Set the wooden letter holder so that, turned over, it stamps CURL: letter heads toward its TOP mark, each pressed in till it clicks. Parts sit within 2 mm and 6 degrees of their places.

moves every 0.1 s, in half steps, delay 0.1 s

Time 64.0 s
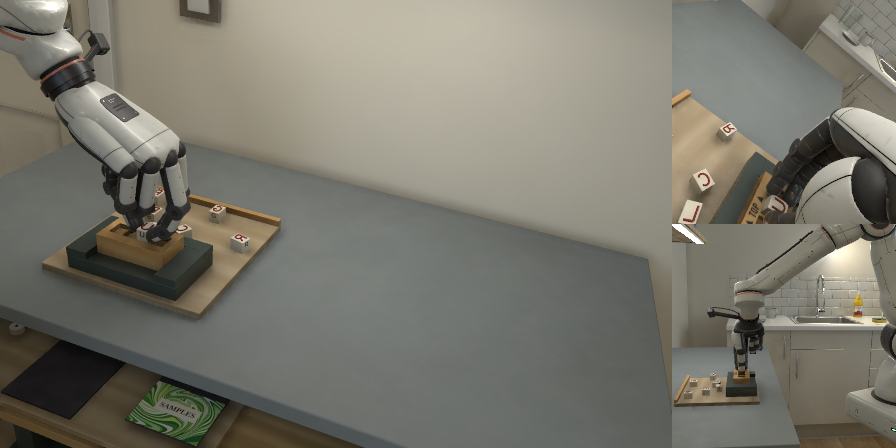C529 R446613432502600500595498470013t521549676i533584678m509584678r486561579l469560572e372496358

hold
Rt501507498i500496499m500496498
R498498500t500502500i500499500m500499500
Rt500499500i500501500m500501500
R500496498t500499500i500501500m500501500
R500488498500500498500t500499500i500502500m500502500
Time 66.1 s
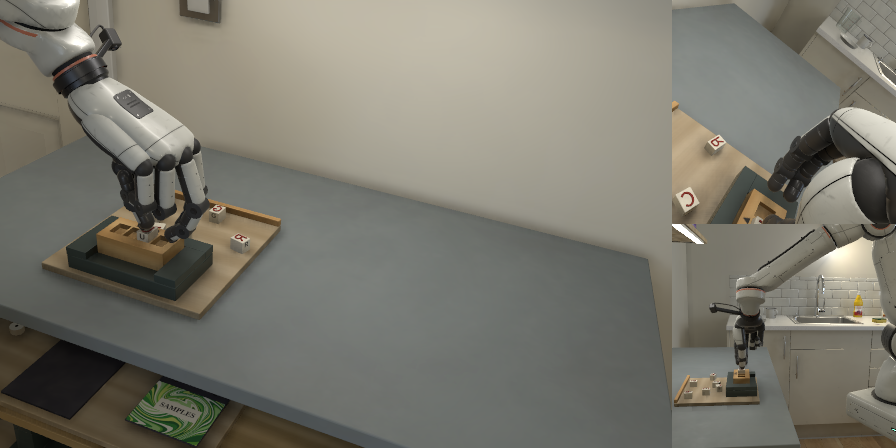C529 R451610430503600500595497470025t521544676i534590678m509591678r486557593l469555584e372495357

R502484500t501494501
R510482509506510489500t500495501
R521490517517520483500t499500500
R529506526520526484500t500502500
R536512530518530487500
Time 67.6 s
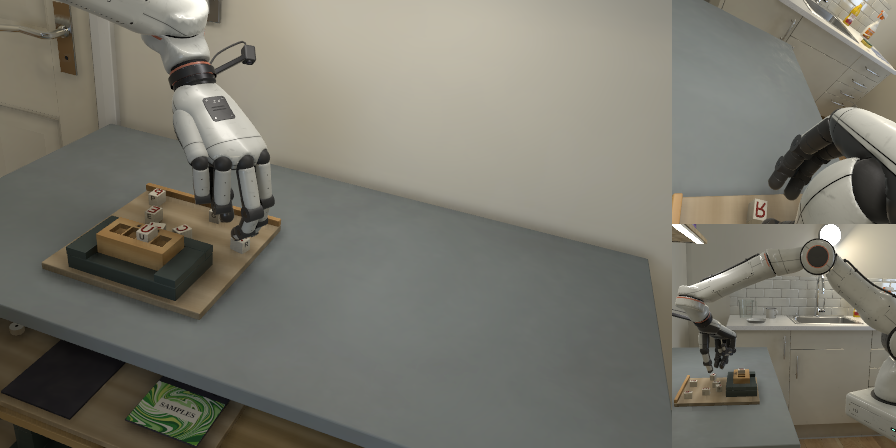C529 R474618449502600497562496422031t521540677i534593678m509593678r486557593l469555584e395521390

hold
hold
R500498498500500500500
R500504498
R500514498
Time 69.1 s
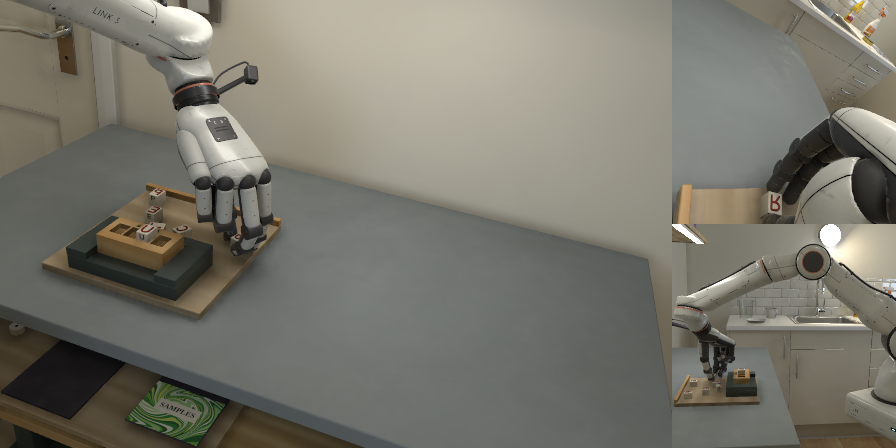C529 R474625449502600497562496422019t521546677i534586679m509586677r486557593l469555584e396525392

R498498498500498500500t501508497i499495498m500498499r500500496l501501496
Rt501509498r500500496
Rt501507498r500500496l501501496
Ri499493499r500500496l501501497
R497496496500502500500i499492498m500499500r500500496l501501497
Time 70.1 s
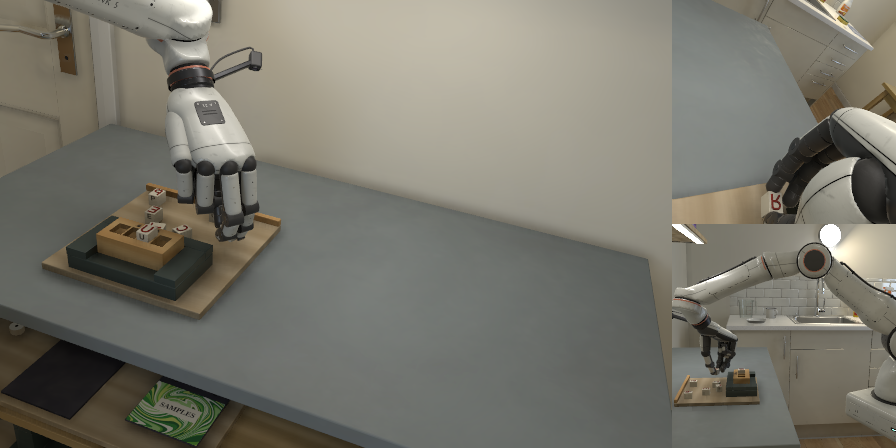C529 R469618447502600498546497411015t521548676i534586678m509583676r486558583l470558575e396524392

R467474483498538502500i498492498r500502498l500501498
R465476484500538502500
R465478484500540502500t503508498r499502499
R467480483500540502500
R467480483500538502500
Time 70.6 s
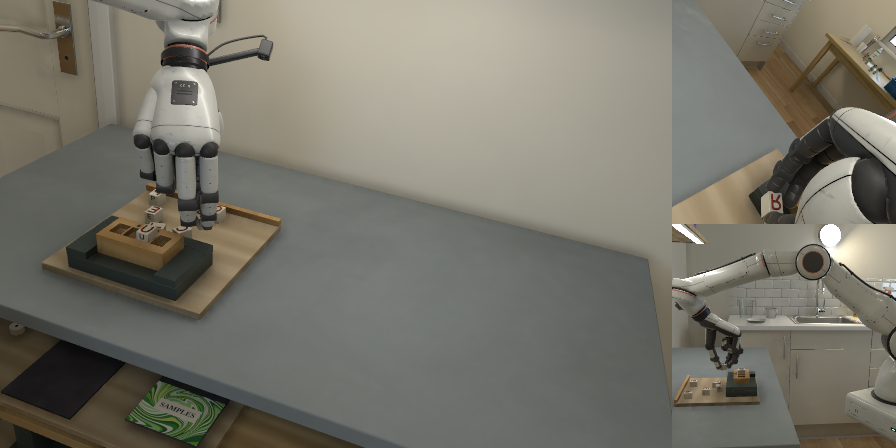C529 R460612444500600498511498401015t521548676i534586679m509582676r486560580l469560572e396525392

R467482483498538502500
R465482484498538502500
R465484484500538502500
R464484482500538500500
R467488483500538500500
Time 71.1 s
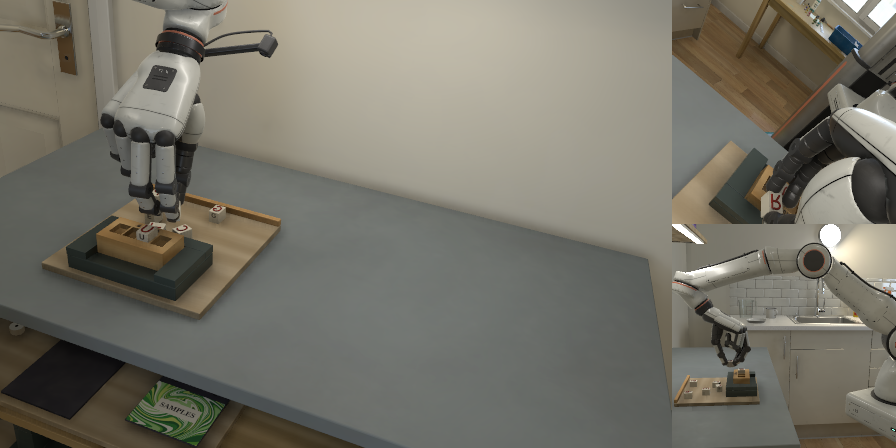C529 R450607439500600498471498404015t521548676i534586679m509582676r485560580l469560572e397523390

R467490483500538502500
R466492481500540502500
R467494483500538502500
R469504485500534502500
R475512486500528502500
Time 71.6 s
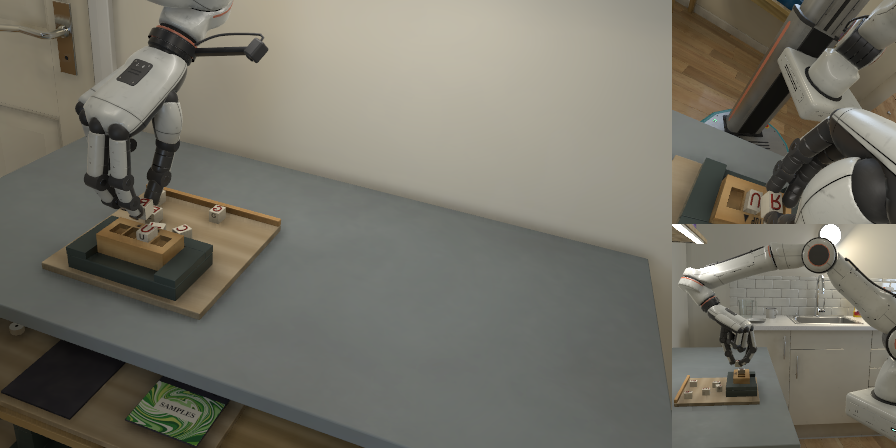C529 R442606436499600499442499418015t521548676i534586679m509582676r485560580l469560572e398520386

R484510491500516502500
R493502497
hold
hold
R500506498500500498500
R500514498497500496500
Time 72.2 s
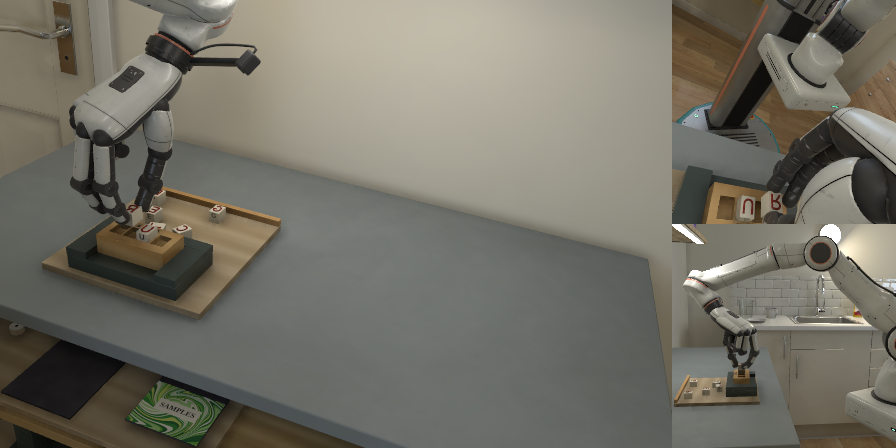C529 R439608435499600499434498425015t521548676i534586679m509582676r485560580l469560572e398519384

R498516498
R498514498
R498510498
R500506498
R500506498
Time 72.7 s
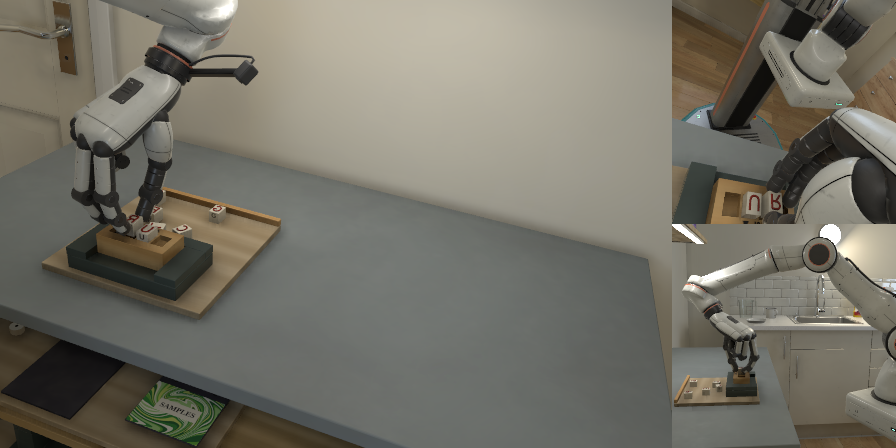C529 R439612435500600497434498425015t521548676i534586679m509582676r485560580l469560572e398520386

hold
R498502498
hold
hold
hold
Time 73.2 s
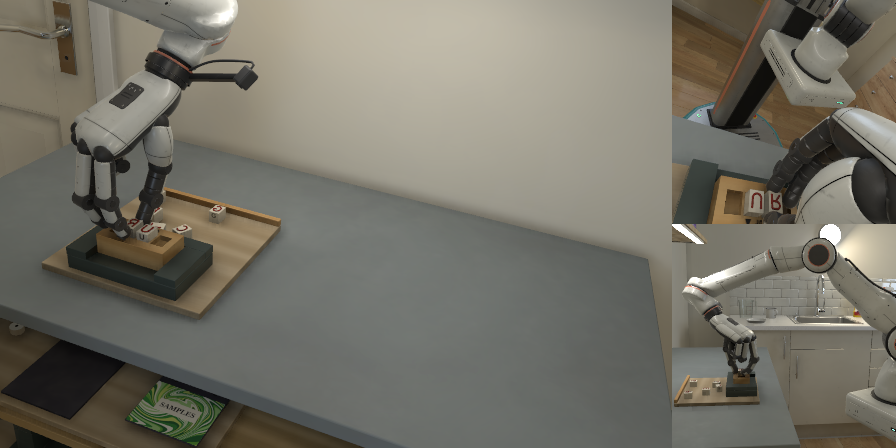C529 R439613435500600498434498425015t521548676i534586679m509582676r485560580l469560572e398520386

R500496498t501504499i499495499
Rt501500500i500499500
Rt500499500i500501500m500501500
R499496496t500498500i500501500m500502500
R499486496500500502500t500498500i500502500m500503500
R499478496499500506500t500497500i500503500m500504500
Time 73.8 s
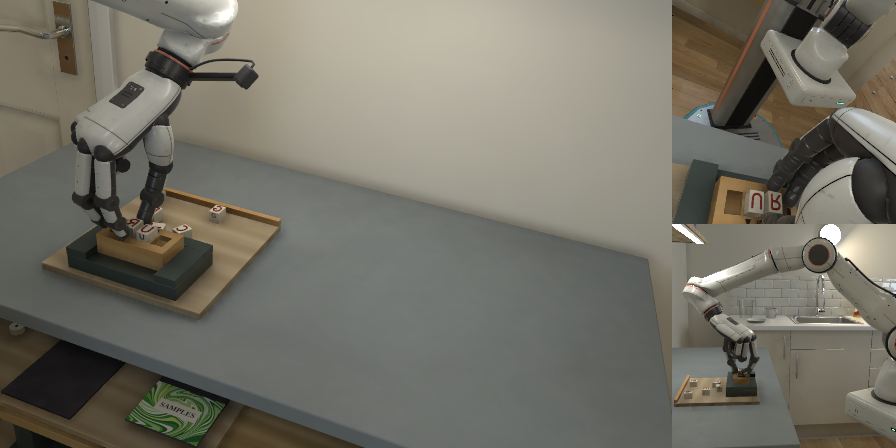C529 R439612435500600498434498425019t521545676i534588679m509583676r485560580l469560572e398520385

R495476493t500495500i500506499m500507501r500499502l501497503
R487482484500500502500i500504499m500507501r500497509l500498504
R479488473l501497508
R476498468r500499504l500499505
R484506476r500500503l501500503
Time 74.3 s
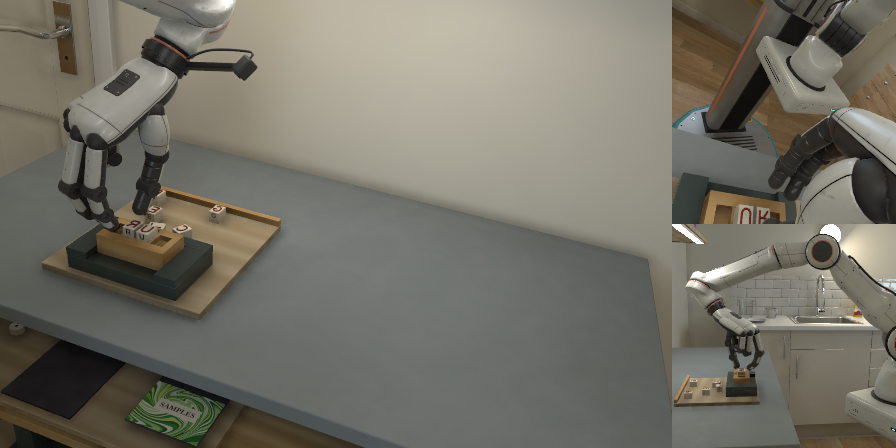C529 R436608431497600498434497425031t521540676i534593678m509592677r486558588l469556579e396515381

R494510491m500501500r500500503l501500502
R498514498l501500502
R498518498r500500503l500500502
R497518496r500500503l500500503
Rt500498501
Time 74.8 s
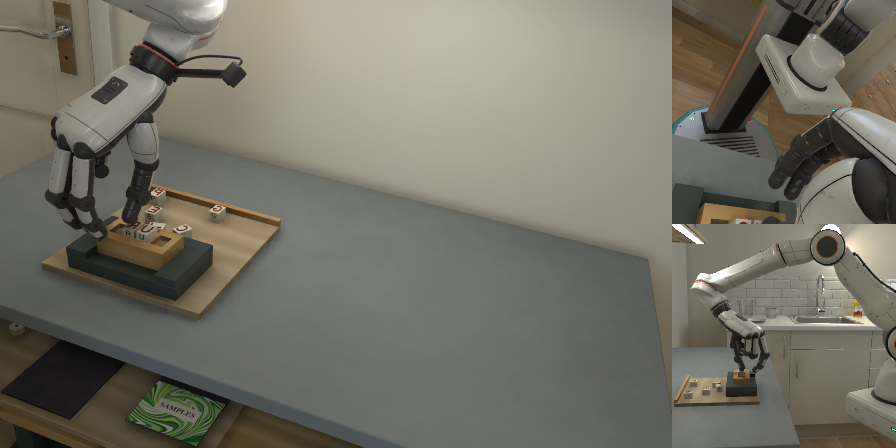C529 R435610429498600498434497425030t522542676i534593678m509593677r486557592l469556582e395514381

Rt500497502
hold
R497512496t500496502
R497498496
R498484498496498503500t501495501
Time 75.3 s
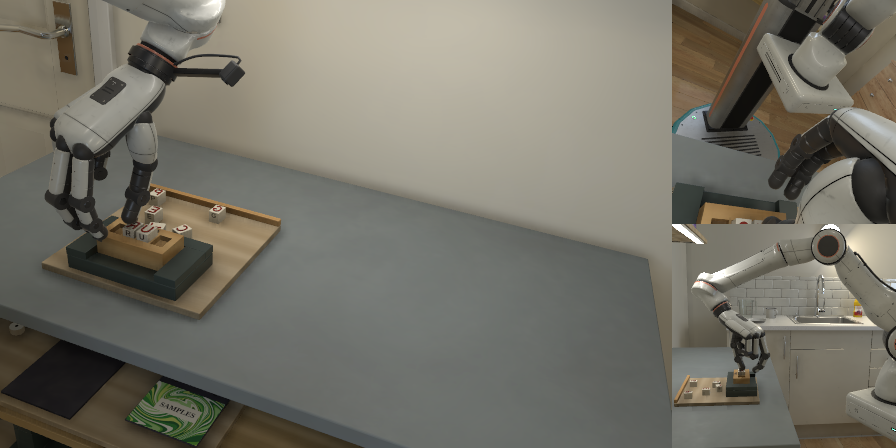C529 R435610429498600499434498425030t521542676i534593678m509593677r486557594l469556584e395514380

R500478502504486497500t501498500
R503482504509472492500t500501499
R503488506510466490500
R503494508508466488500
R505496507506464489500
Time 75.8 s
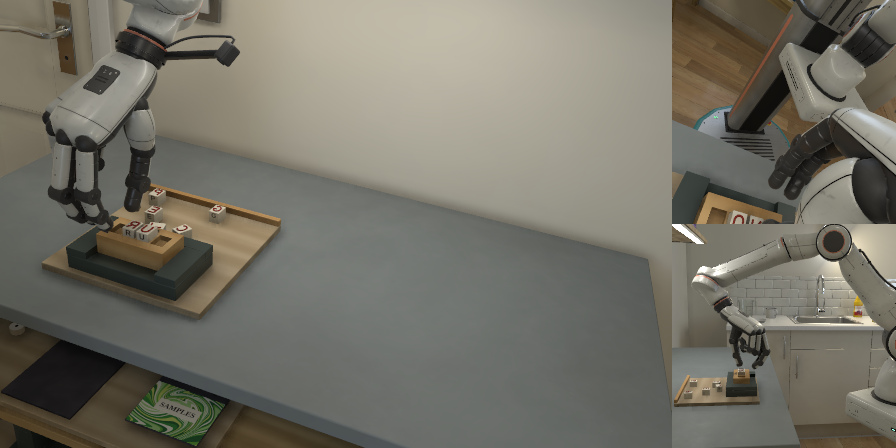C529 R436606430502600504448505414032t521539677i534593678m509593677r486557594l469556584e391510378

R505496507506464489500
R505498507506464487500
R505498505504464487500
R505498505502466487500
R505498507502466487500
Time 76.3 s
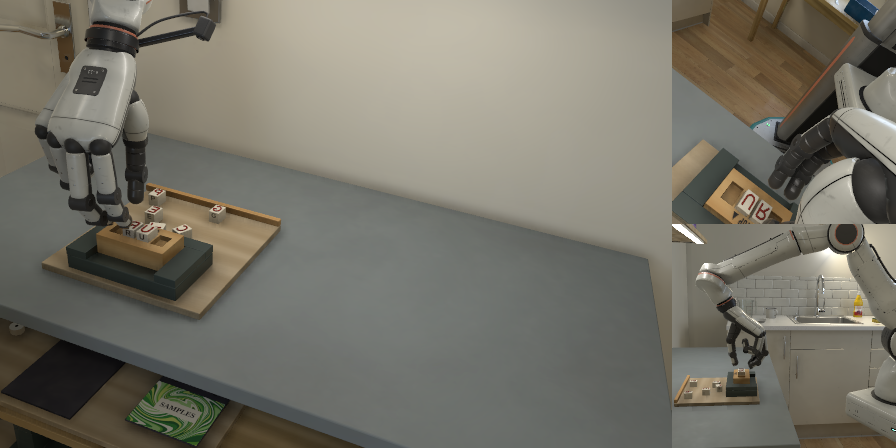C529 R438606433511599512482514403032t521540677i534593678m509593677r486557594l469556585e383505375

R506500509502464487500
R506500509500464488500
R505500507500464488500
R505500507498464488500
R505500507498466488500
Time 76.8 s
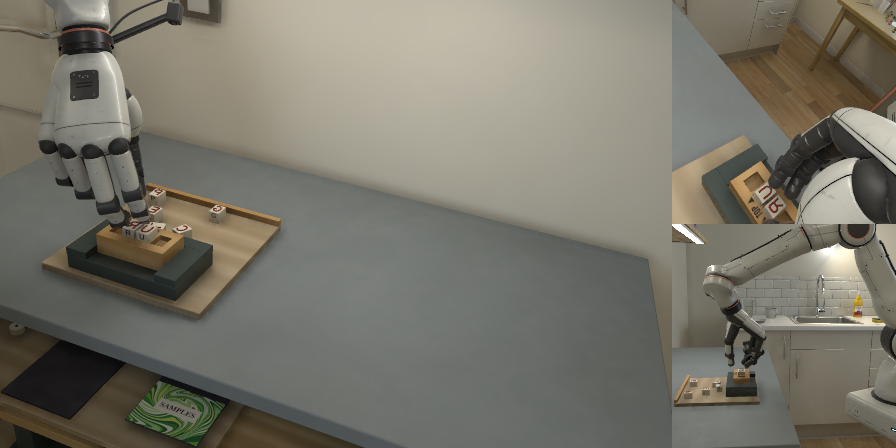C529 R441607436517597517518514403032t521540677i534593678m509593677r486557594l469556585e377501370

R508502509498466488500
R508502509496464489500
R507502507494464489500
R507502507494464489500
R508502509494464489500
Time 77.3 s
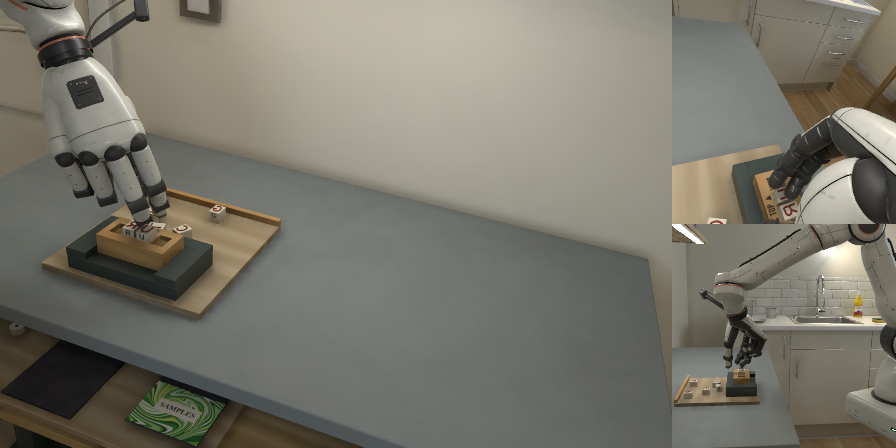C529 R443607439520596520551507414032t521540677i534593678m509593677r486557594l469556585e373499367

R506502509494466491500
R508502509492466491500
R508502509492464491500
R508504509492464491500
R510502509491464493500
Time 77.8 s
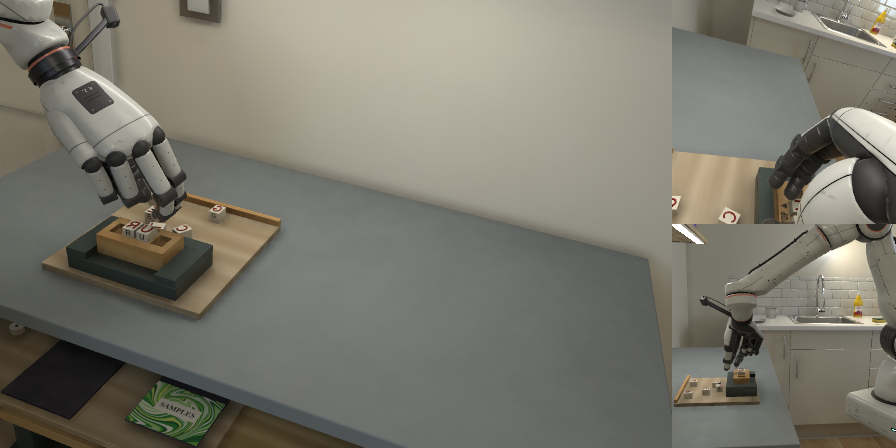C529 R446609442521596521578497437032t521540677i534593678m509593677r486557594l469556585e371497363

R510502510491464493500
R510504510491466493500
R508504509491466495500
R508504509489464498500
R510504509489464498500
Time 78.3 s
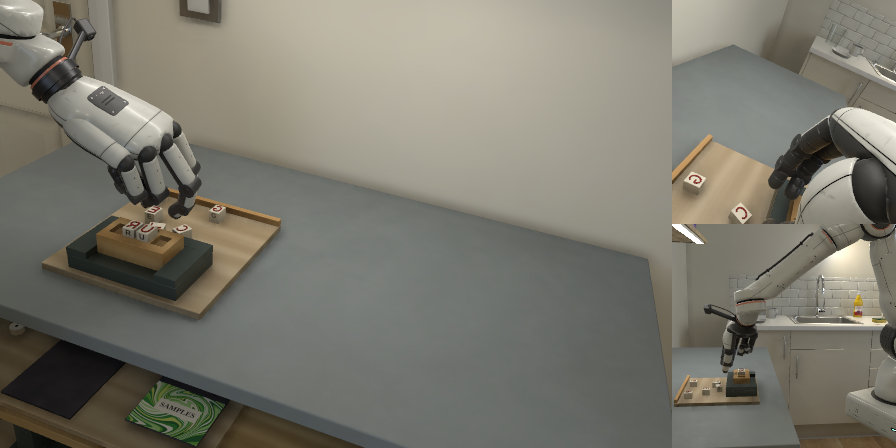C529 R448610445519596518594487468032t521540677i534593678m509593677r486557594l469556585e370496360

R510506510489464498500
R510504510489466498500
R510506509490466500500
R510506509490466502500
R510506510490464504500
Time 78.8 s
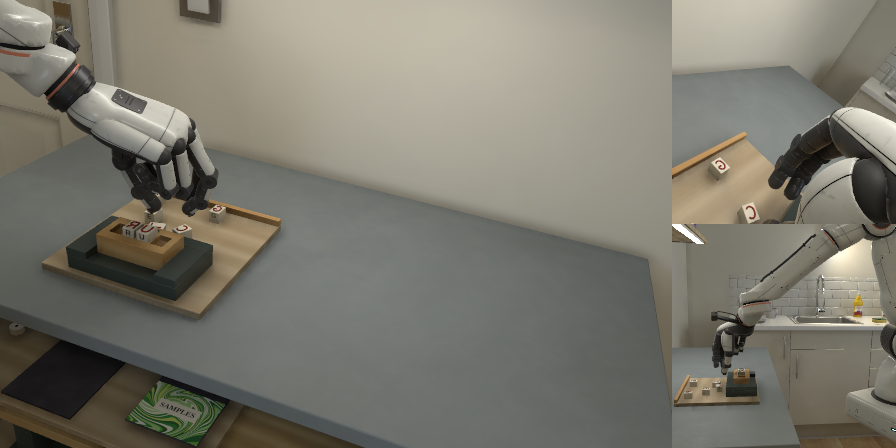C529 R451612448514598512599485507032t521540677i534593678m509593677r486557594l469556585e372496357

R512506510490464504500
R512510510489466504500
R510512510489468506500
R510516509491474508500
R507516507493480507500
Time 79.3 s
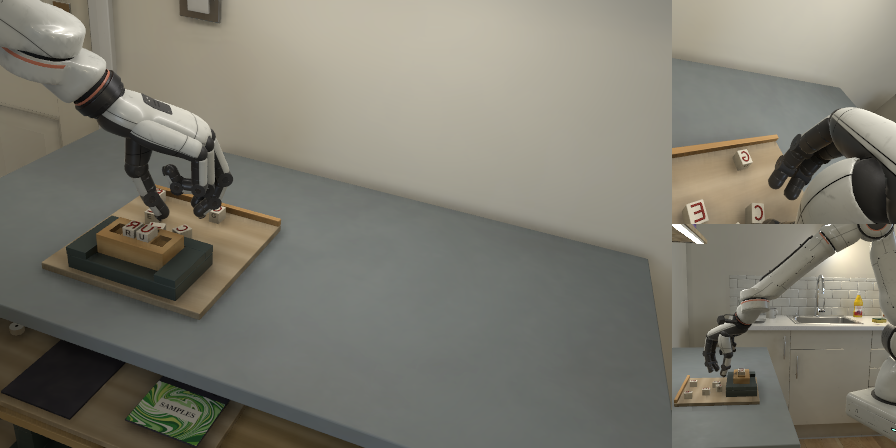C529 R453616451506600504591492540032t521540677i534593678m509593677r486557594l469556585e376497358

R505510503496488503500
hold
hold
R497508496
R498522498500500502500
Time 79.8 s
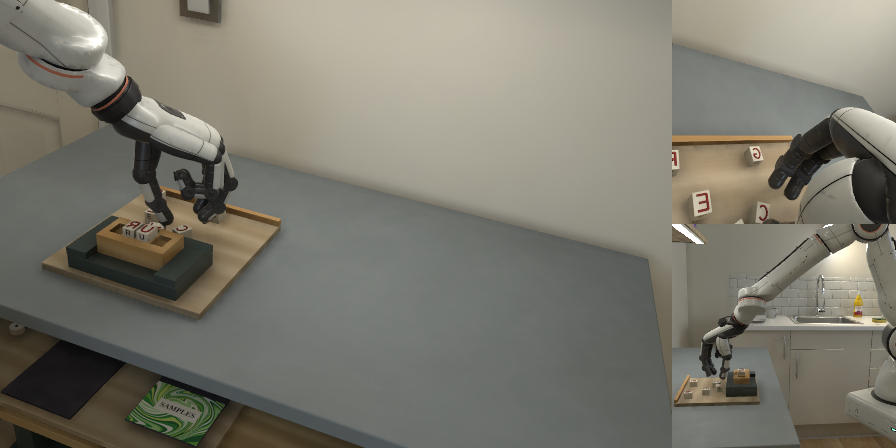C529 R454618452504600502588496547032t521540677i534593678m509593677r486557594l469556585e377497359

R500526498
R500520498
R500516498
R500510498t500502500i500497500m500498500
R500506498t500504500i500495500m500496500
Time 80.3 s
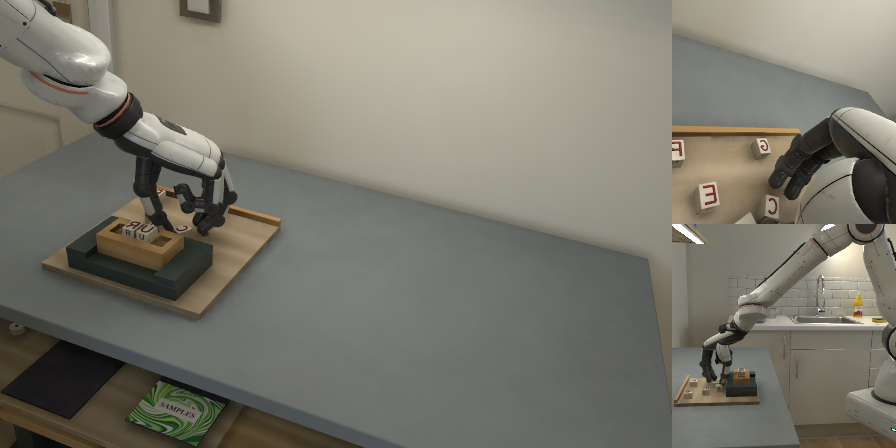C529 R454624452503600502588496547031t522541676i534593678m509593677r486557594l469556585e379498362

R498504498i500494500
Rt499503500i499494500m500496500
R500498498t499503500m500496500
Rt500503500m500496500
Rt500501499i500498499m500501500
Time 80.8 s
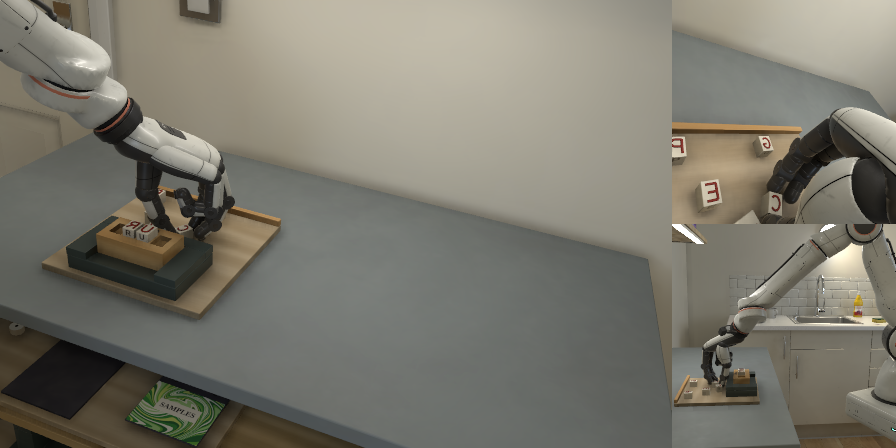C529 R454625452503600502588496547020t521545677i534586679m509587678r486557594l469556585e379499362

R500496498t501505498i500496498m500500499r500500497l501500498
R500484498t501508498i499494498m500498499r500500496l501501496
R500468498t501509498r500500496
R498454490500496500500r500500496l501501496
R497450480500490500500i499493498r500500496l501501497
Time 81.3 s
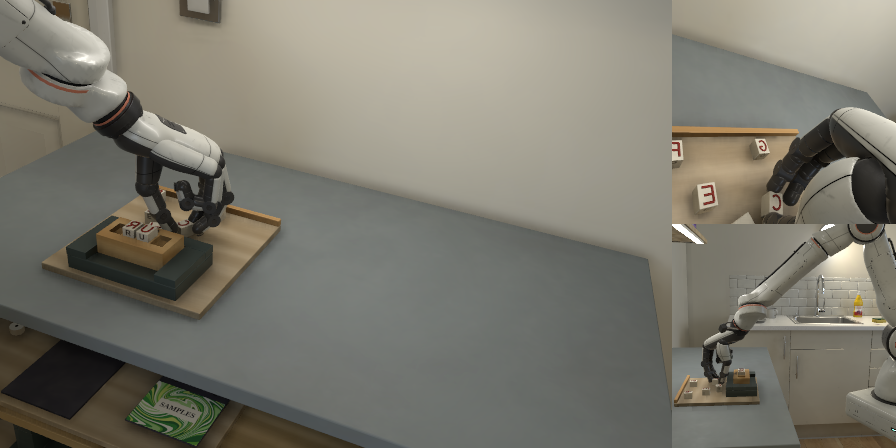C529 R454620451503600502588496548016t521548676i534586678m509584677r486558590l470557581e377497359

R495458470500486500500r500501496l501501497
R497466468500486500500m500499499r500501496l500501497
R497474468500486502500r500501496l500501497
R497480470498486502500
R497484472498488502500r500501496l500501497
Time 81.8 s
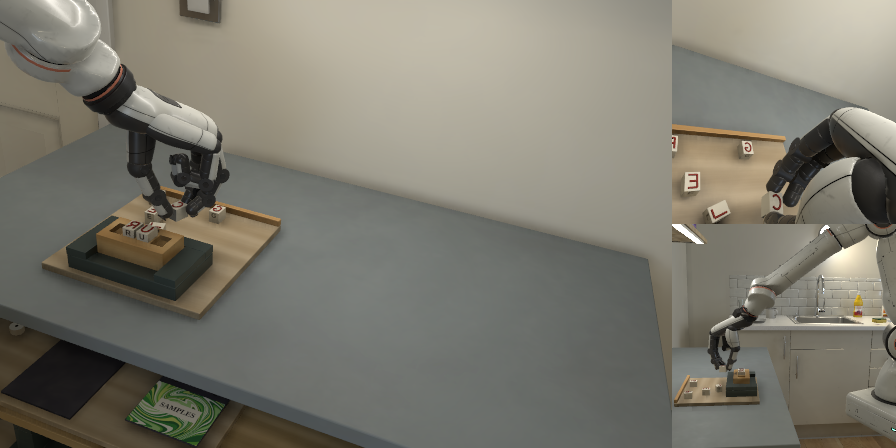C529 R453611444503600503582496558015t521548676i534586678m509583676r486558584l470559576e373494350

R496484474500488502500
R495488472498488502500
R498488474498490500500t502507498r499502499l500500499
R498490476500490500500
R496492476500490502500
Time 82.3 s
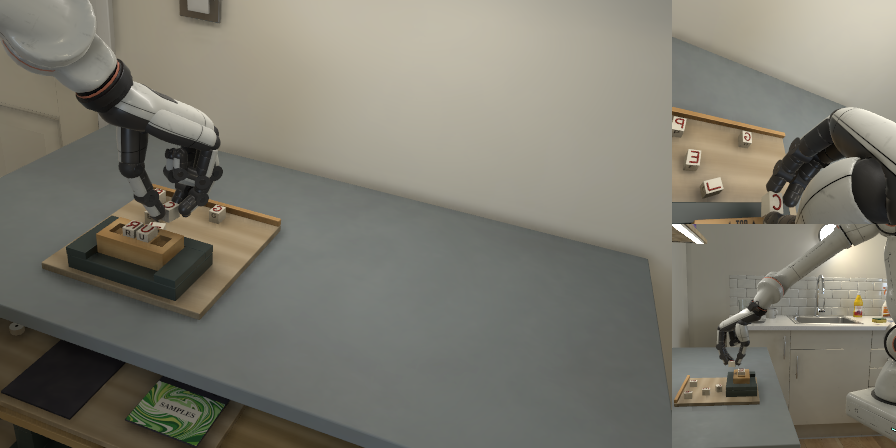C529 R452607436502600502574497567015t521548676i534586678m509583676r486560580l469560572e368492343

R498494476498490502500
R498496478498488500500
R498502478498488500500
R497508480500492500500
R498506488500496500500
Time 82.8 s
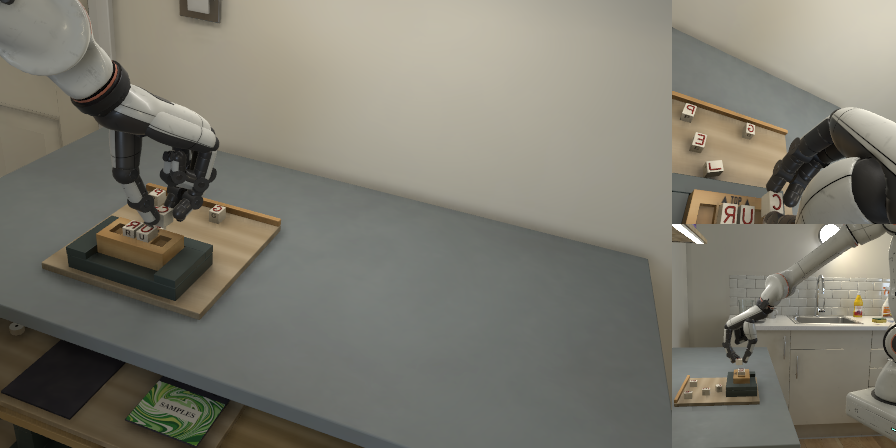C529 R452606431502600502567498574015t521548676i534586678m509583676r485561580l469560572e367492340

hold
Rt503506499i499492498m500500501r500501499
hold
hold
Rt502508498i498492498m500499500
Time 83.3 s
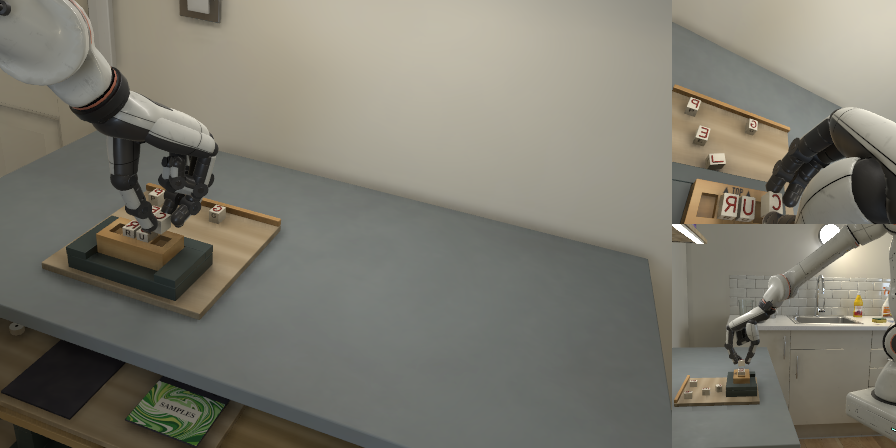C529 R452607430502600502566498575016t521547676i534585678m509583676r486561579l469560572e367492340

hold
R498500500
hold
hold
hold
R500508498500496500500
